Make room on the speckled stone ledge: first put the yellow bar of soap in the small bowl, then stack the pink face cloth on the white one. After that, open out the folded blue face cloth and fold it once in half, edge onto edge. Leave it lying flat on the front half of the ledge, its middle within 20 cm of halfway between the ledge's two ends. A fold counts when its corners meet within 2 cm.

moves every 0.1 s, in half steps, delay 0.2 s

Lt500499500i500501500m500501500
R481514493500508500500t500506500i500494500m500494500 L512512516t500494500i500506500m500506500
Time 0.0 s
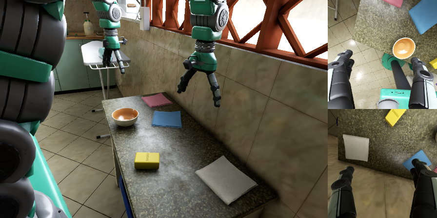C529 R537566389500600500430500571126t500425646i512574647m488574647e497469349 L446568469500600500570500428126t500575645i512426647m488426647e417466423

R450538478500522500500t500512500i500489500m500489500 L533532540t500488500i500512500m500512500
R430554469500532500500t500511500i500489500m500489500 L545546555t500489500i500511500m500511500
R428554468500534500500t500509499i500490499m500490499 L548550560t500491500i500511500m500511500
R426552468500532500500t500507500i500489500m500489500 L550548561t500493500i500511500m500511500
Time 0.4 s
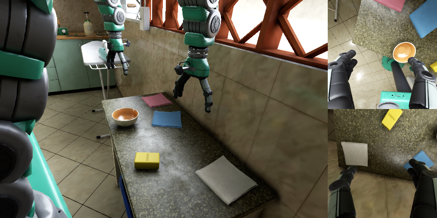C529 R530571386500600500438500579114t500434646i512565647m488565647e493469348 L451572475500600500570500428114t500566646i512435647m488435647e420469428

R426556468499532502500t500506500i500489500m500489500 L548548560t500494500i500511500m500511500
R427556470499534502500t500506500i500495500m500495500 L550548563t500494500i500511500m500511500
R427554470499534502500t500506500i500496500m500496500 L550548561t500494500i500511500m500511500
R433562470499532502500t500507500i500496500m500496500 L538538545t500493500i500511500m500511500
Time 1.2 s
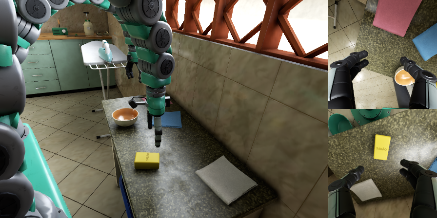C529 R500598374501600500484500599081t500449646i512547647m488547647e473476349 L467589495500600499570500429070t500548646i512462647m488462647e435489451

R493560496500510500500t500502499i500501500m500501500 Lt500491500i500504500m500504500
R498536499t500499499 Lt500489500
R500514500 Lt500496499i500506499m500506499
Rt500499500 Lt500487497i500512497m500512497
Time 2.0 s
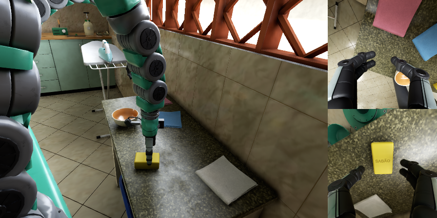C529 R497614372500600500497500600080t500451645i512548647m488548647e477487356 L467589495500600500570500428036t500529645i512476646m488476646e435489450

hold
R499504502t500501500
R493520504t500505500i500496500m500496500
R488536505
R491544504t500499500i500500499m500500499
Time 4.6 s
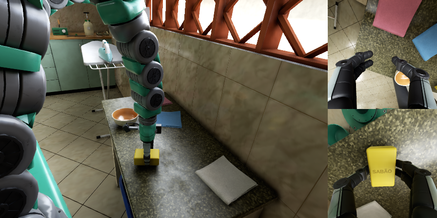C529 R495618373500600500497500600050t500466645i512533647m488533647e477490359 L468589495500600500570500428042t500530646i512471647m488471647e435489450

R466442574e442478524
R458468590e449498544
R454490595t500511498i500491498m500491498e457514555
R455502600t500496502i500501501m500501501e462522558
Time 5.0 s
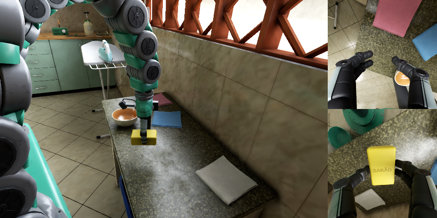C529 R491601383501600500497500600046t500468645i512531647m488531647e463480358 L467589495500600500570500428042t500530646i512471647m488471647e435489450

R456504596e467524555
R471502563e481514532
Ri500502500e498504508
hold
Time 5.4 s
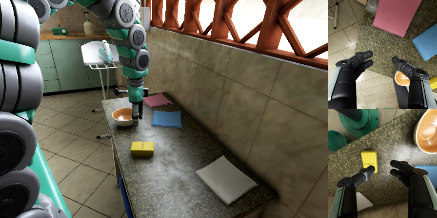C529 R481600404501600499497501600036t500473645i512526646m488527646e454484371 L467589495500600500570500428042t500530646i512471647m488471647e435489450

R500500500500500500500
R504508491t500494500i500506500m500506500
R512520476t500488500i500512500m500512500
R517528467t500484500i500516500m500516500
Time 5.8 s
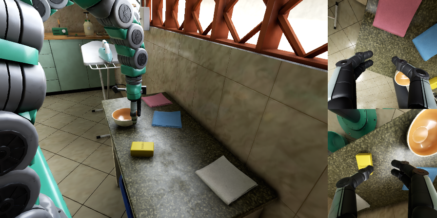C529 R480600407500600499497501600040t500471646i512528646m488528647e453484372 L468589495500600500570500428042t500530646i512471647m488471647e435489450

R516530465t500485500i500515500m500515500
R516528465
R517528467
R517528467
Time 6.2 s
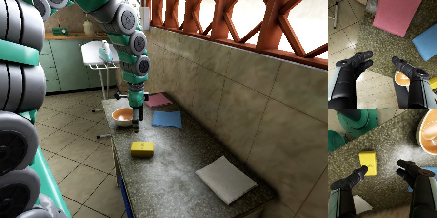C529 R482604401500600499497501600066t500458646i512541647m488540647e457486370 L467589495500600500570500428042t500530646i512471647m488471647e435489450

R516528465
R516526469502500501500m500501500
R515524473
R511520476
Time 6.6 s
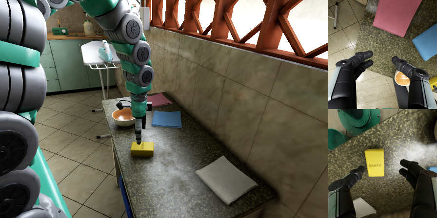C529 R486611393500600499497501600079t500451646i512547647m488547647e463488369 L467589495500600500570500428042t500530646i512471647m488471647e435489450

R507516481
R505510489
hold
hold
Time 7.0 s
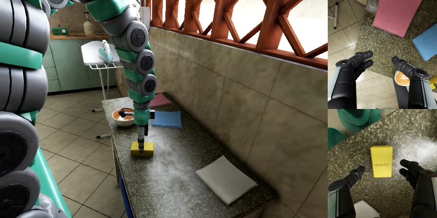C529 R489616388500600500497500600079t500451646i512547647m488548647e468490367 L467589495500600500570500428042t500530646i512471647m488471647e435489450

R500500500500502500500
hold
hold
R508516492t500501500i500499500m500499500
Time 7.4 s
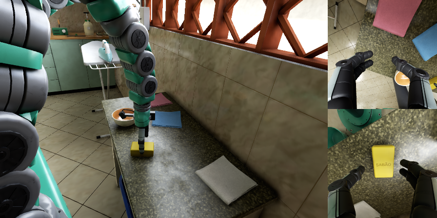C529 R489616388500600500498500600079t500451646i512547647m488548647e468490367 L467589495500600500570500428042t500530646i512471647m488471647e435489450

R517534484t500505500i500496500m500496500
R514546485t500501500i500499500m500501500
R508544494t500503500i500497500m500498500
R503528497t500506500i500494500m500495500
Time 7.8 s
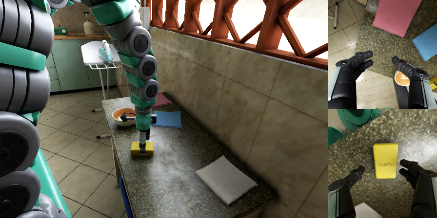C529 R491620386500600500498500600077t500452646i512546647m488547647e472493367 L467589495500600500570500428042t500530646i512471647m488471647e435489450

Rt500511499i500491500m500491500
hold
Rt500508499i500491499m500492499
Rt500506499i500492499m500493499
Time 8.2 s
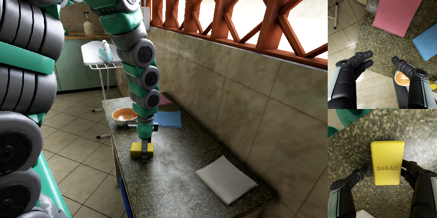C529 R492626385500600500498500600067t500459646i512543647m488543647e476497369 L467589495500600500570500428042t500530646i512471647m488471647e435489450

Rt500505499i500493499m500494499
Rt500510499i500489499m500490499
Rm500491499
hold
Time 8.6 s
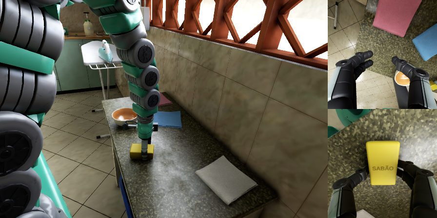C529 R492626385500600500498500600051t500467645i512535646m488534646e475497369 L467589495500600500570500428042t500530646i512471647m488471647e435489450

Rt500510498
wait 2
R500470500
R499438502
R496414509
R491404520
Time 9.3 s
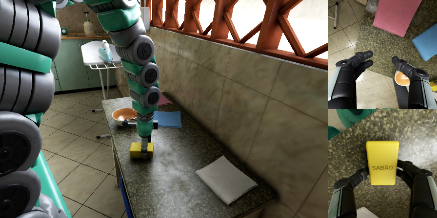C529 R492622385500600500498500600051t500467645i512535646m488534646e474495368 L467589495500600500570500428042t500530646i512471647m488471647e435489450

R478416546e438458498
R465440571e438480525
R456470590
R452490597
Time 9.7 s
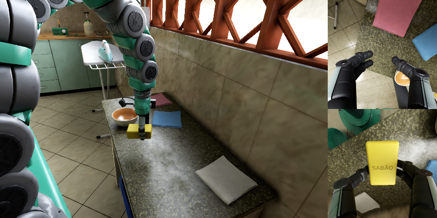C529 R488604392500600500498500600051t500467645i512535646m488534646e463484363 L467589495500600500570500428042t500530646i512471647m488471647e435489450

R452498597
R451502599
R453502599
R454502597
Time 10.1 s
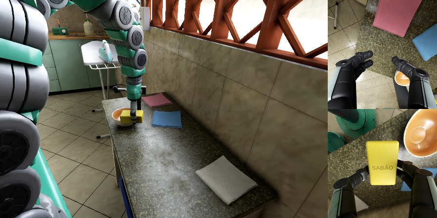C529 R478601412501600499498501600051t500467645i512535646m488534646e453486374 L468589495500600500570500428042t500530646i512471647m488471647e435489450

R453506599
R454512595
R466526574
R478542544
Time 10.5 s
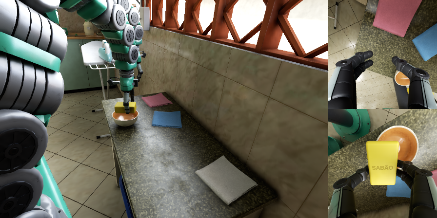C529 R468602433501600499498501600051t500467645i512535646m488534646e448493386 L467589495500600500570500428042t500530646i512471647m488471647e435489450

R492528523502502501500
R498512506
hold
hold
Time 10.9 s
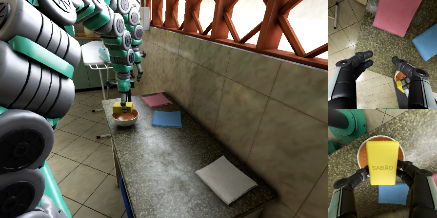C529 R463608442501600499498501600051t500467645i512535646m488534646e448501394 L467589495500600500570500428042t500530646i512471647m488471647e435489450

hold
R509514496
R514530493
R512534493
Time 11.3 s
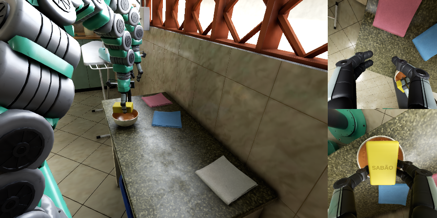C529 R463608442500600500499500600051t500467645i512535646m488534646e448501393 L467589495500600500570500428042t500530646i512471647m488471647e435489450

R505530497
R502524501
R500518500t500508498i500493499m500494499
R500508500t500503500i500498500m500498500
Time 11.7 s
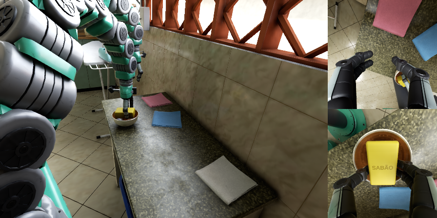C529 R465616441500600500499500600051t500467645i512535646m488534646e449505395 L467589495500600500570500428042t500530646i512471647m488471647e435489450

Rt500499500i500501500m500501500
Rt500499500i500501500
Rt500498500i500502500m500502500
Rt500498500i500503500m500503500
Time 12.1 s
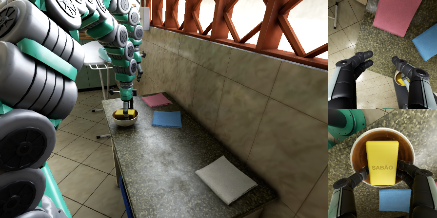C529 R465617441500600500499500600053t500465645i512536647m488535646e450506396 L467589495500600500570500428042t500530646i512471647m488471647e435489450

Rt500497500i500504500m500504500
Rt500496500i500502500m500503500
hold
hold
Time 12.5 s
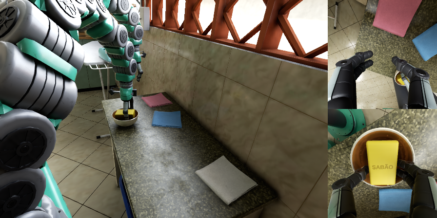C529 R465617441500600500499500600059t500462645i512539647m488538646e450506396 L467589495500600500570500428042t500530646i512471647m488471647e435489450

hold
hold
hold
hold
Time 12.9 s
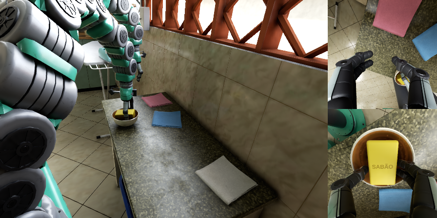C529 R465617441500600500499500600062t500460645i512539647m488539646e450506396 L467589495500600500570500428042t500530646i512471647m488471647e435489450

hold
hold
hold
R500468500 L521512508500490500500t500499500i500501500m500501500
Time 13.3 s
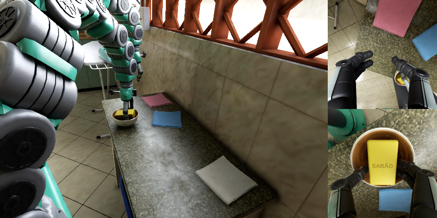C529 R465617441500600500499500600062t500460645i512539647m488539646e450506396 L467589495500600500570500428042t500530646i512471647m488471647e435489450

R500436500 L539522517500480500500
R504412493 L539524517501472498500
R511406480 L528522510501466498500
R522414456 L525520509501464498500
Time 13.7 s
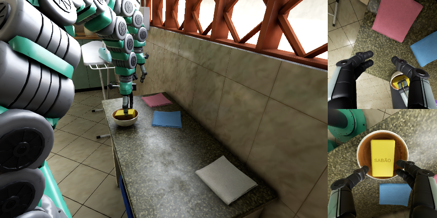C529 R466608441500600500499500600062t500460645i512539647m488539646e449502393 L473591498500600500577500436040t500529646i512472647m488472647e438492452

R532430434t500503500i500497500m500497500 L524520511501464498500
R540454418498496501500t500508500i500492500m500492500 L522522510501464498500
R545470406498494499500t500512500i500488500m500488500e510458440 L519524507501464498500
R548478405498492499500t500512500i500488500m500488500e512464439 L517528505501464498500
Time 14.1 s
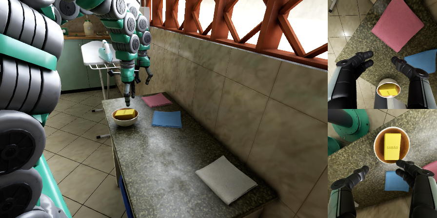C529 R471591430500600501498499600059t500461645i512538647m488538646e449487383 L479596500501600500591499459040t500529646i512472647m488472647e441498455

R549480401498490499500t500501500i500499500m500499500 L515530504501464498500
R549482401498490499500t500504499i500496499m500497499 L513530506501464498500
R548480403498490499500t500502500i500497500m500498500 L511530505501462498500
R546480403496490499500t500505500i500495500m500496500 L509530504501462498500
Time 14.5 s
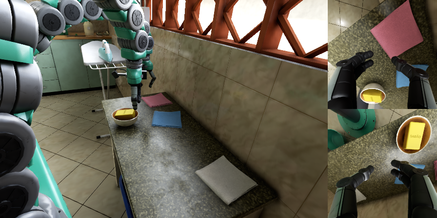C529 R481586409500600501492499600040t500471645i512528647m488528646e452478369 L482602501502600500599498485040t500529646i512472647m488472647e444503457

R546480403496490499500t500504500i500496500m500496500 L507530504501464498500
R549480401496490499500t500501500i500499500m500500501 L505530503501464498500
R549482401498490501500t500504499i500496499m500497500 L502530501501464498500
R548478403498490499500t500501500i500499500m500499500 L501526498501464498500
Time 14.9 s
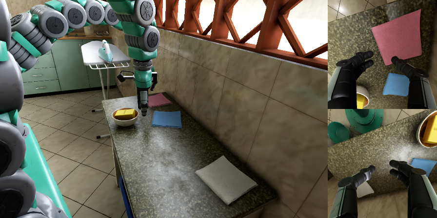C529 R491581388500600501484499599031t500476645i512523646m488524646e459470353 L484609502503600501599497513040t500529646i512472647m488472647e446508459

R548480403498490499500t500502500i500498500m500498500e524480434 L501524498501466498500
R548482403498490499500t500505499i500496499m500495499 L500522500500470500500
R550480404498490499500t500499500i500500501m500499500 L500522500500476500500
R550480404496490499500t500498501i500501501 L502514501500486500500
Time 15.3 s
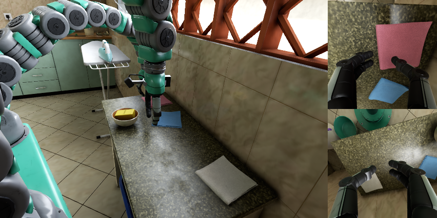C529 R501576367499600501477499597027t500478645i512522646m488523646e466465337 L484614502504600502592496539040t500529646i512472647m488472647e447511460

R548480403496490499500
R549480401498490499500i500501500 L500500500
R547480401498490499500
R547482401498490499500
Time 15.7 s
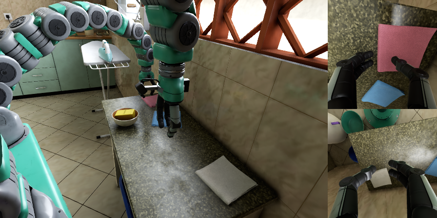C529 R512571346500600501470499595027t500477646i512521647m488522646e472461321 L484617502503600502588496547040t500529646i512472647m488472647e447513460

R547482401498490499500
R546482403498490499500e521494437
R549482401498490499500
R548482403498490499500
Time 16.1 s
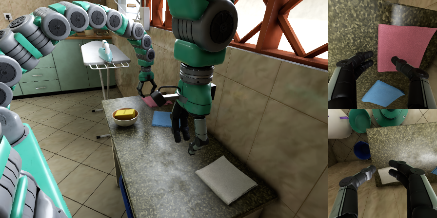C529 R522567325500600501463499593028t500477646i512522647m488522646e477458303 L484617502504600502588496547040t500529646i512472647m488472647e447513460

R548480403496490499500
R548480403496490499500
R547482409498490499500
R529490444
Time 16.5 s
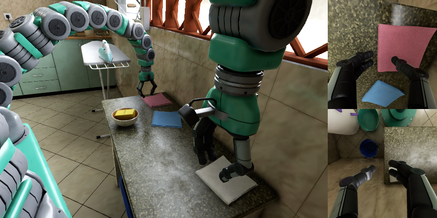C529 R532562304500600501456499590028t500477646i512522647m488522646e481458288 L484617502504600502588496547040t500529646i512472647m488472647e447513460

R509498480
hold
R500500500
hold
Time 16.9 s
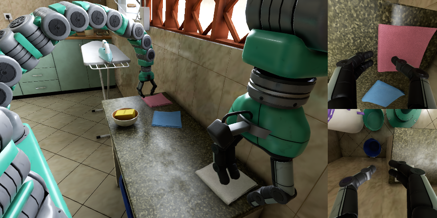C529 R537560294500600501453499588028t500477646i512522647m488522646e485458279 L484617502503600502588496547040t500529646i512472647m488472647e447513460

hold
L501516498
L503534497
L503542497
L502538499
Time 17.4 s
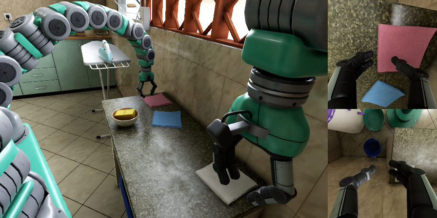C529 R537560294500600500453500588028t500477646i512522647m488522646e484458279 L484618502504600502588496547040t500529646i512472647m488472647e447514460

L502528501
L501520502
L501510502
L500506500
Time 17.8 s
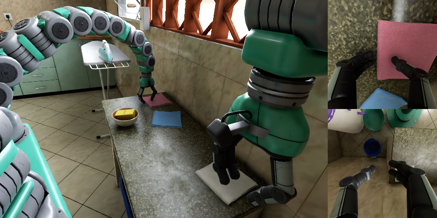C529 R537560294500600500453500588028t500477646i512522647m488522646e485458279 L485626502503600501588497547040t500529646i512472647m488472647e449519462

hold
hold
L503504503t500498500i500503500m500503500
L505502503t500497500i500502500m500502500
L507502504t500493498i500505499m500505499
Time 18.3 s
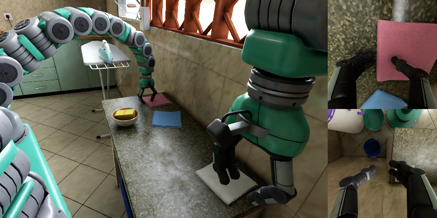C529 R537560294500600500453500588028t500477646i512522647m488522646e485458279 L485627502503600502588497547040t500529645i512472647m488472647e449520462

L505502503t500493498i500506499m500506499
L505502503t500491497i500508498m500508498
L505502503t500495499i500505499m500505499
L506502502t500493499i500506499m500506499
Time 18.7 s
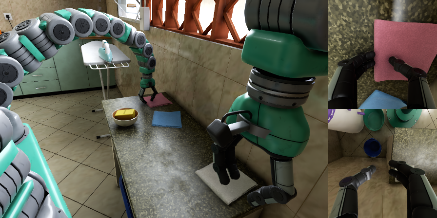C529 R537560294500600500453500588028t500477646i512522647m488522646e484458279 L486627502503600502588496547027t500522644i512477646m488477646e450520462

L504502501i500505499m500505499
L505500503t500495499i500505499m500505499
L505500503t500496499i500505499m500505499
L506502502t500496500
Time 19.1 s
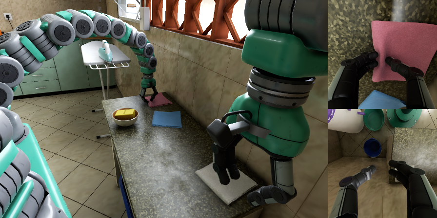C529 R537560294500600500453500588028t500477646i512522647m488522646e485458279 L487627503503600502588496547014t500514643i512484644m488484645e450521463

L504500501t500497500i500503500m500503500
L505500503t500497500i500503500m500503500
L505500503t500497499i500504500m500504500
L505500503
